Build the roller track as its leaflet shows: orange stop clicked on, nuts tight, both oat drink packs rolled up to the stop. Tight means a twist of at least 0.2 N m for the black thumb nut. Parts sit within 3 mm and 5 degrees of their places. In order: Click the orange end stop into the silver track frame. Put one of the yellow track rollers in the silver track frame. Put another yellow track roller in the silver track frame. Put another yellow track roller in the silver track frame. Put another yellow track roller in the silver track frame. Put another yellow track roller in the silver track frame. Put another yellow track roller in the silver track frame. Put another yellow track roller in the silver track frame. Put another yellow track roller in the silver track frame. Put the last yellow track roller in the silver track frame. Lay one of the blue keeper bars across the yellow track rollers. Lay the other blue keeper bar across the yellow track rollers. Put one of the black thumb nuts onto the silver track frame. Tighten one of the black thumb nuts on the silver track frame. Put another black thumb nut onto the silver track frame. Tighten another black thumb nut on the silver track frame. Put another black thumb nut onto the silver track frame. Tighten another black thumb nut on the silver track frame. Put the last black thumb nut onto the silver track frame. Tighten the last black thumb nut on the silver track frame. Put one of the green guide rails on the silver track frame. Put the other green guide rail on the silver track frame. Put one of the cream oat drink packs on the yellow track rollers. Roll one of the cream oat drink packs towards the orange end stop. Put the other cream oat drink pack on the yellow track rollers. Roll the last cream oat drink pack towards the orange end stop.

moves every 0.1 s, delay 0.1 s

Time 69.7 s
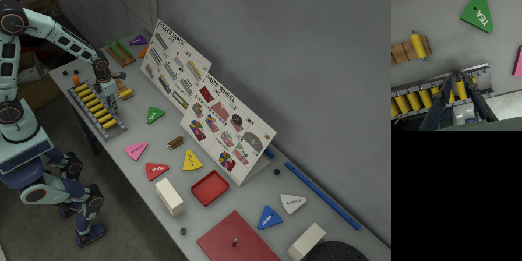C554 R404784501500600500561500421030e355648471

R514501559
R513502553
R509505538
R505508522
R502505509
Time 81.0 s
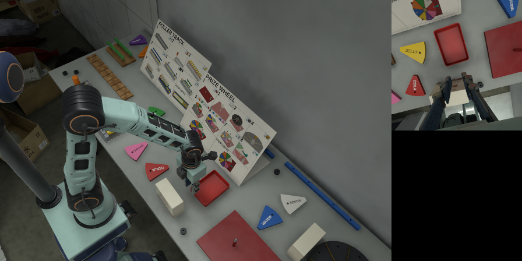C554 R498770379500600500561500420030e435639362

B506459500
B506459500
B507460500
B506461500
B506460500
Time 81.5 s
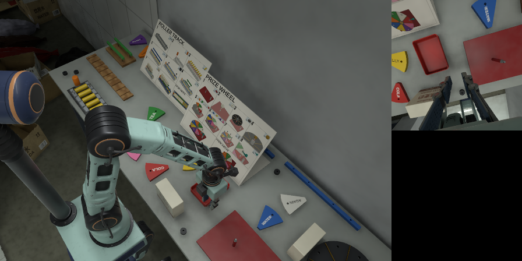C554 R514770364500600500561500420030e451639347

B506461500
B506462500
B506462500
B506462500
B506463500
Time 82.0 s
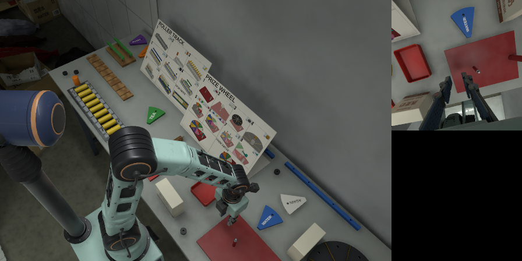C554 R529770349500600500561500420030e466639332

B505465500
B505466500
B505466500
B505467499
B505469499
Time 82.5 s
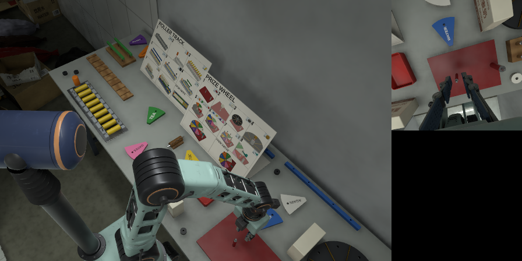C554 R543770336500600500560500420030e480639319

B505469500
B505471501
B504472500
B504473500
B504474500
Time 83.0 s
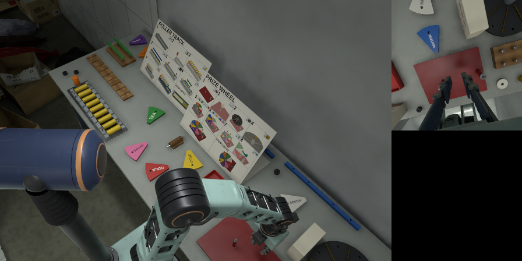C554 R554770325500600500560500420030e491639308

B504475500
B503477500
B503478500
B503479500
B503481500
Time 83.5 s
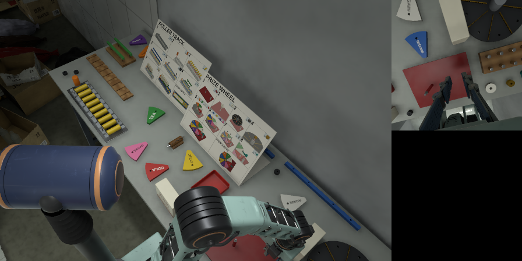C554 R563770316500600500560500420030e501639299

B503482500
B503484500
B502485500
B502487500
B502488500
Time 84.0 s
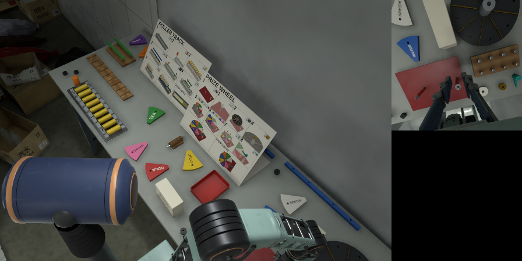C554 R570770310500600500561500420030e507639294

B502490500
B501491500
B501493500
B501495500
B501497500
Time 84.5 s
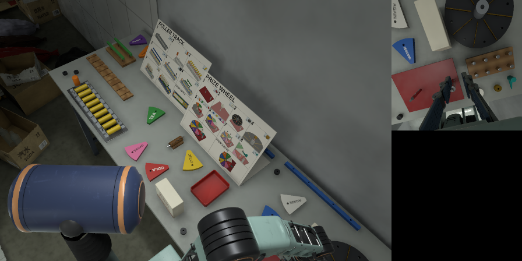C554 R573770307500600500561500420030e510639290

B500498500
hold
hold
hold
hold
R507500509500494500516
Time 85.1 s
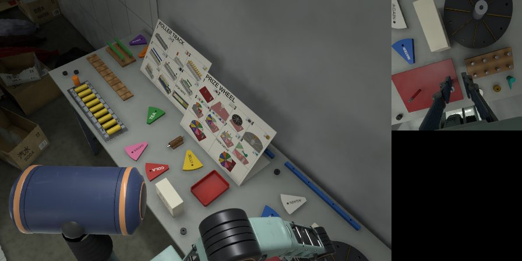C554 R573770307500600500560500420030e510639290

R515501521500487500500
R524502534500480500500
R530502543500474500500
R534502549500470500500
R537502552500468499500
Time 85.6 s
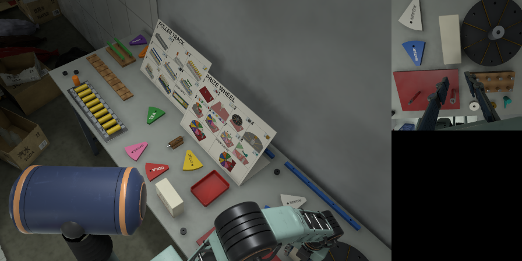C554 R585770323499600500584500446046e524645298

R538502553500467499500
R538503554501467499500
R537509553501468499500
R537515551501468499500
R535521549501469499500
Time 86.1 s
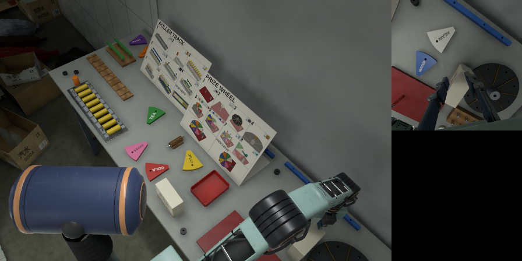C554 R605774351499600499600501503046e544661310

R535524549501470499500
R534525548501471499500
R531524544501473499500
R525520533501480498500
R520516525501488498500
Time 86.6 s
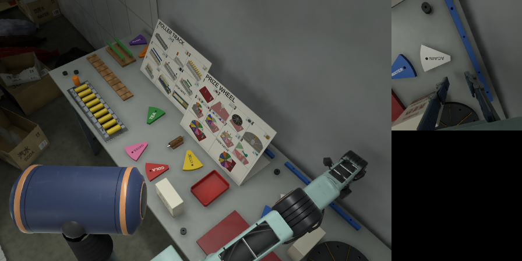C554 R623786375499600500584501554046e560688323

R517512517501494499500
R514510513
R509506507500499499500
hold
hold
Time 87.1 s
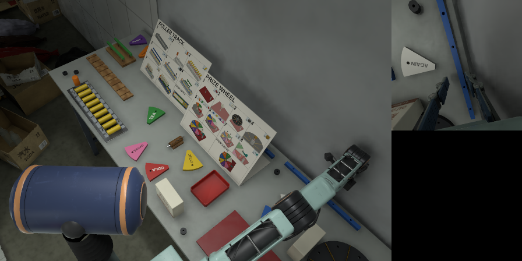C554 R630791382500600500579501561046e562702329

hold
R500507500
R499513499
R499515499
R500513500
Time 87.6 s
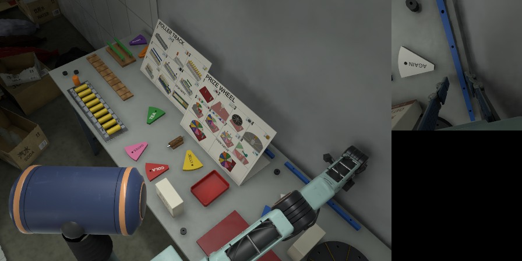C554 R629795382500600500579500561046e563702328

R500508500
R500503500
hold
R500500500500500500460
R500500500500500500460
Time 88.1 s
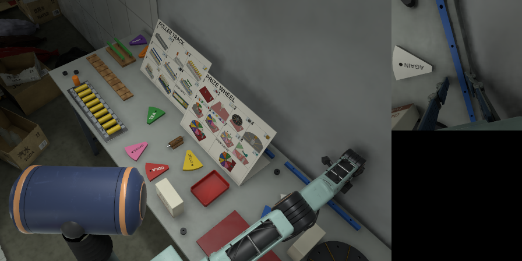C554 R629798382500600500579500561046e563704329

R500500500500500500460
R500500500500500500462
hold
hold
hold
